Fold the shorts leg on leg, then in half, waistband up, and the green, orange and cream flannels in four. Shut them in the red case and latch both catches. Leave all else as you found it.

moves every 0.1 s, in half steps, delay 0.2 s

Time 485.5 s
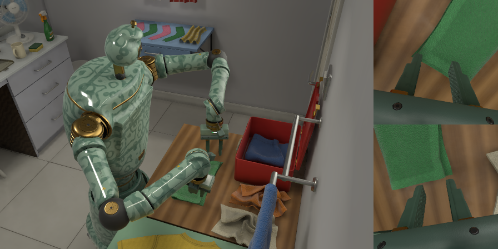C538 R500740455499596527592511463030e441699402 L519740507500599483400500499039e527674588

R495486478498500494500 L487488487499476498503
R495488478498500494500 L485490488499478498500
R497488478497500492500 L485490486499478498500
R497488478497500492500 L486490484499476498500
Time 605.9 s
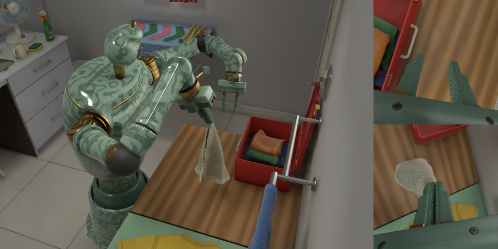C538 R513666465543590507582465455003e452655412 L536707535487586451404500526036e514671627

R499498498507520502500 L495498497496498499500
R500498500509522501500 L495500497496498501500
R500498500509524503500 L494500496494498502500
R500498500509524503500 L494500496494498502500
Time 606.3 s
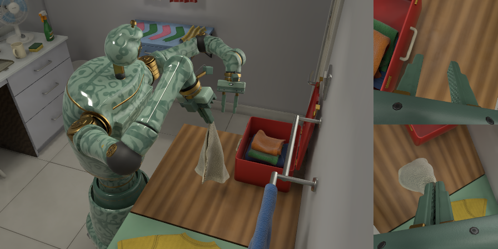C538 R513666465542591506575469442003e453654413 L536707534487584448403501525036e513671628

R498496501509524503500 L492500496494498502500
R497498499510526505500 L490500495494498502500
R499498498510528505500 L491498492494498500500
R500498500510528505500e510506505 L491500492494498500500
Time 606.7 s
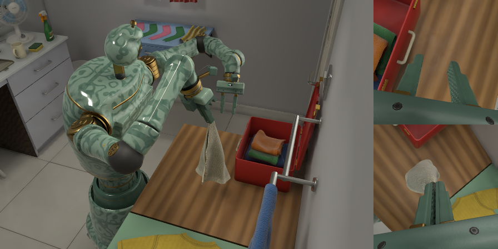C538 R513666465540591505563476426002e453654414 L534708533487582444403500524036e513673629

R500496500510528505500 L491500492494498502500
R500498500512530504500 L492500494494498502500
R500498500511530503500 L491500492494498500500
R499498498509530503500 L489500491492498503500
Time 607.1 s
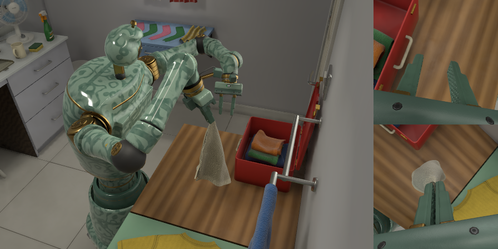C538 R514665465537593504546485413002e455654415 L533708531487579441402501522036e512674630

R499496498512530504500 L489500491492498503500
R500498500512528504500 L491500492494498500500
R500498500512528504500e499494503 L491500492494498500500
R500498500510530505500 L491500490494498502500
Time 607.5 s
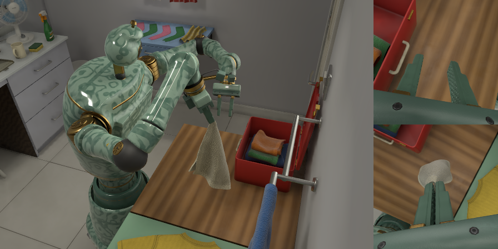C538 R514665464536593504525495403002e456655416 L531708530487576436402501521036e512676632

R498496501510530505500 L491500492494498502500
R499498498512528504500 L491500492494498502500
R497498499511526503500 L491500492494498502500
R497498499509526503500 L491500490494498500500
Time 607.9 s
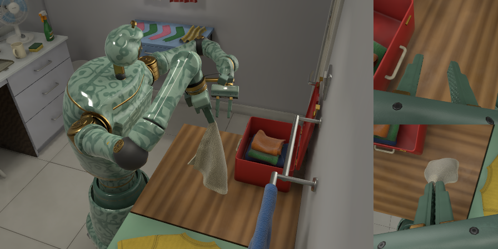C538 R514665464533594504503504400002e457654417 L529708528487573433402501519036e511677632

R500498500508528504500e496492501 L491500490494498500500
R500498500508528504500 L491500490492498503500
R498498501508528504500 L489500491492498503500
R498498501508530504500e499490504 L488502489494496500500
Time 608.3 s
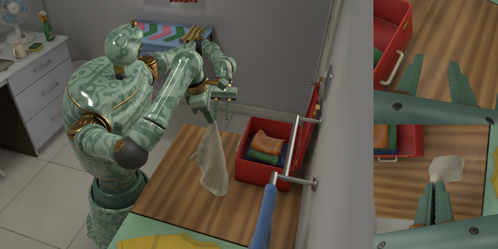C538 R514665464531595505482511402002e457653417 L527709525488570429402501517036e511678633

R500498500508530506500 L489502487494496500500
R497496499508530504500 L487502487492498501500
R499500498506530504500 L489502485492498501500
R500498500506530504500 L489502485492496501500
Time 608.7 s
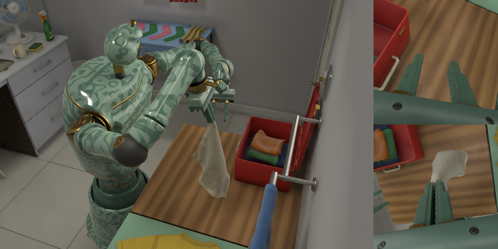C538 R514665464529596504460516410002e457652418 L525709523489566425401501515036e510680633

R498498501508532504500e497490503 L487502485492496501500
R497498499508532504500 L487502485494498500500
R499496498508530506500 L489502485494498500500
R500498500508530506500 L489504485492496501500
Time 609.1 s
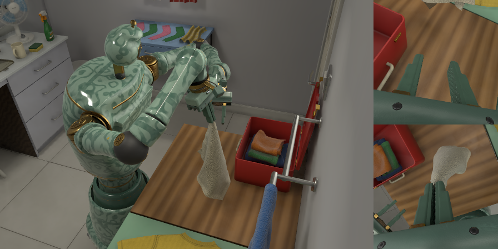C538 R514665464526596502439518423002e457650419 L522710519491561421401501512036e510682633

R498498501508530504500e497490503 L487504485492496501500
R498498501508530504500 L487502485492498501500
R497498499508530504500 L489502487494498502500
R500498500508528504500 L489502487494498502500
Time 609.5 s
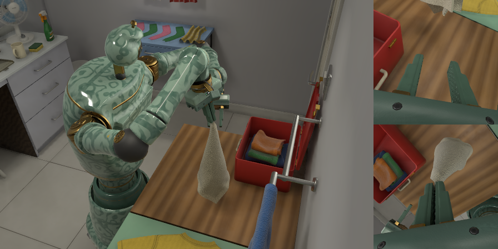C538 R514664463523597502422520441002e457649420 L520711516492556418401501510036e511683633

R498498501506526504500 L489502487494498500500
R498498501505526503500e496492501 L490502489494496500500
R498498501505524503500 L491500490494496500500
R497498499505522503500 L491500492494498500500
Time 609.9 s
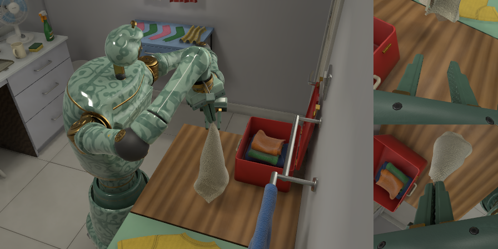C538 R514664463521598503411520460002e457649420 L518712513493552415400501508036e512685632

R500500500506522504500 L494502494494498502500
R500500500506520504500 L496502493496498501500
R498498501505518503500 L496500495496498499500
R497498499503516501500
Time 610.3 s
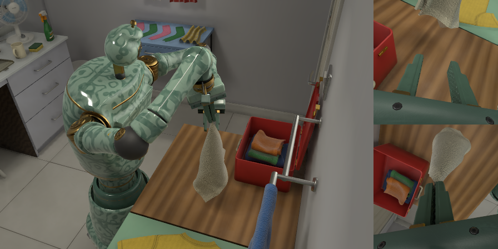C538 R514664463519598504405519477002e457648421 L517712511495549413400500506036e512686631

L498498501498500501500
R500498500500502500500
hold
hold
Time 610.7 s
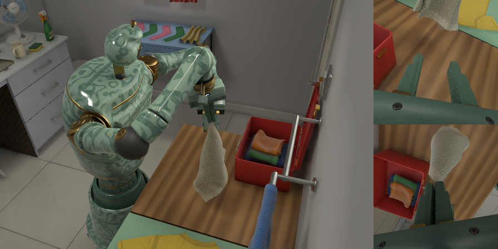C538 R514664463518598504403518485002e458648421 L516712511495547412400500506036e512687631

hold
hold
hold
hold
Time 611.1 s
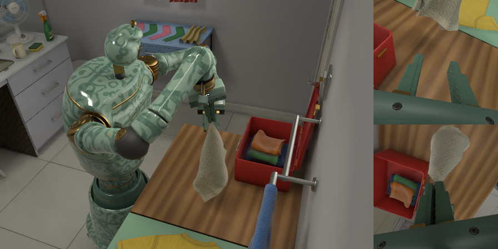C538 R514664463518598504403518485002e458648421 L516712511495547412400500506036e512687631

hold
L499500498500500500497
L503500495500504500500
L507500489500510500500
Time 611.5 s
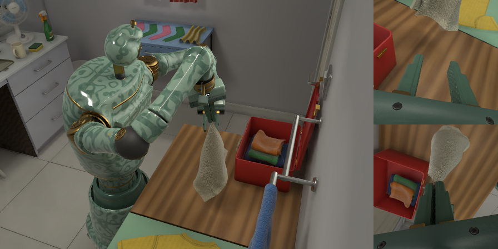C538 R514664463518598504403518485002e458648421 L516712511495547412400500506036e512687631

R498500501 L513498481498512501500
L518498471498514501500
L522498465498516501500
L527498460497518499497
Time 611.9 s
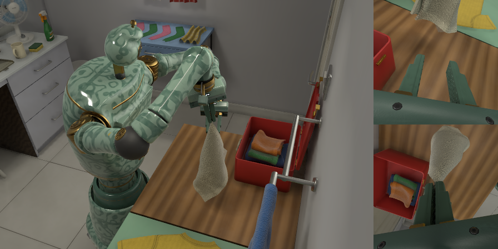C538 R514664463518598504403518485002e458648421 L519712507488546412401500513033e514688628

L528498457497518499500
L529498455498518501500
L528498457500518500500
L527498460499518498500
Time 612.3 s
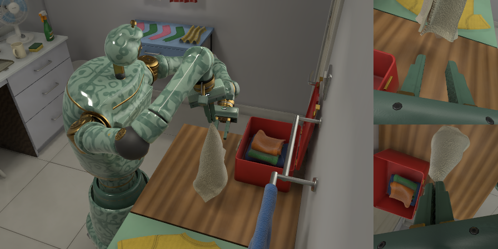C538 R514664463518598504403518485002e458648421 L525712498476545414404500527030e519692617

L524498463497516499500
L521498468498514501500
L514500479500512500500
L508498487499510498500
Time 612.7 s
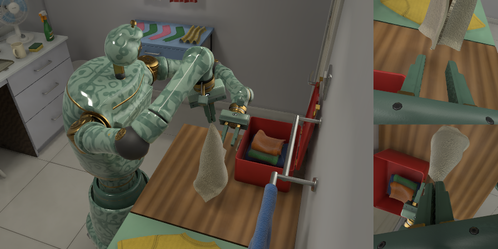C538 R514664463518598504403518485002e458648421 L530712489464544418408500540030e524694603

L504498494
hold
hold
L494494496500500500497
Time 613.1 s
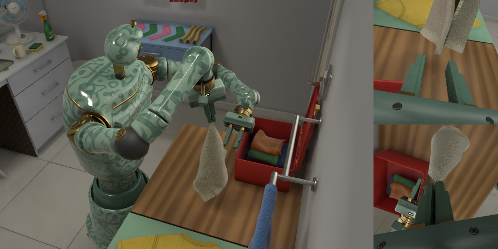C538 R514664463518598504403518485002e458648421 L532711486459544420411501546030e525694597

L490490489
L486490484
L484492482
L486496482
L489502480500500500497
